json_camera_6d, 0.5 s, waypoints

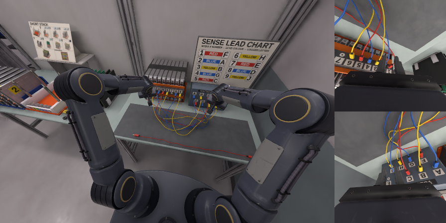R 321 -35 744, 28 25 93, -82 -44 37, 22. L -137 -102 807, -10 19 98, -98 16 -13, 22. Base. Camera 718, 0 -64 -77
{"right": {"position": [0.321, -0.035, 0.744], "rotation": [-0.501, 0.861, -0.085, -0.819, -0.440, 0.367], "gripper": 0.022}, "left": {"position": [-0.137, -0.102, 0.807], "rotation": [0.181, 0.969, -0.169, -0.979, 0.161, -0.127], "gripper": 0.022}, "base": [0.000, 0.000, 0.000]}

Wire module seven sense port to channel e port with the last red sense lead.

{"right": {"position": [0.417, 0.076, 0.655], "rotation": [-0.813, 0.558, 0.164, -0.369, -0.714, 0.595], "gripper": 0.022}, "left": {"position": [-0.174, -0.014, 0.736], "rotation": [0.625, 0.780, -0.021, -0.702, 0.550, -0.452], "gripper": 0.022}, "base": [0.000, 0.000, 0.000]}
